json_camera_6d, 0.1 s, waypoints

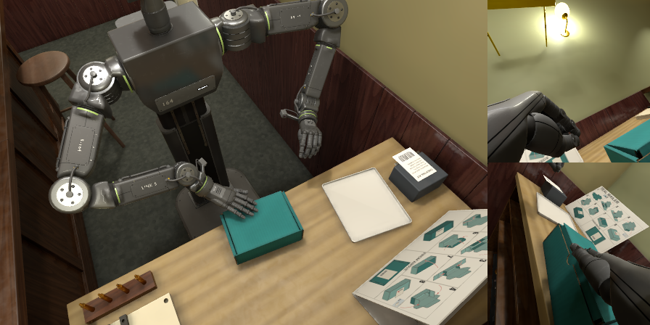R -38 139 1026, 24 60 76, 92 12 -38, 25, tips 47 87 62, 23 121 81, 3 130 84, -14 122 81, -34 103 71. L 184 -26 993, -16 99 0, -7 -1 100, 0, tips 12 -35 104, 18 -43 105, 4 -41 105, -11 -42 102, -23 -44 92. Base. Camera 1818, -10 -58 -81
{"right": {"position": [-0.038, 0.139, 1.026], "rotation": [0.315, -0.790, 0.526, 0.919, 0.116, -0.376], "gripper": 0.025, "thumb": [0.047, 0.087, 0.062], "index": [0.023, 0.121, 0.081], "middle": [0.003, 0.130, 0.084], "ring": [-0.014, 0.122, 0.081], "little": [-0.034, 0.103, 0.071]}, "left": {"position": [0.184, -0.026, 0.993], "rotation": [-0.985, -0.158, -0.074, -0.073, -0.014, 0.997], "gripper": 0.000, "thumb": [0.012, -0.035, 0.104], "index": [0.018, -0.043, 0.105], "middle": [0.004, -0.041, 0.105], "ring": [-0.011, -0.042, 0.102], "little": [-0.023, -0.044, 0.092]}, "base": [0.000, 0.000, 0.000]}

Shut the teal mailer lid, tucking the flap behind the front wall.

{"right": {"position": [-0.036, 0.149, 1.043], "rotation": [0.309, -0.791, 0.528, 0.923, 0.114, -0.369], "gripper": 0.026, "thumb": [0.048, 0.086, 0.063], "index": [0.023, 0.120, 0.081], "middle": [0.003, 0.129, 0.086], "ring": [-0.014, 0.123, 0.081], "little": [-0.033, 0.102, 0.072]}, "left": {"position": [0.185, -0.026, 0.993], "rotation": [-0.982, -0.169, -0.079, -0.079, -0.009, 0.997], "gripper": 0.001, "thumb": [0.012, -0.038, 0.102], "index": [0.018, -0.040, 0.104], "middle": [0.004, -0.040, 0.105], "ring": [-0.011, -0.042, 0.102], "little": [-0.023, -0.044, 0.092]}, "base": [0.000, -0.001, 0.001]}
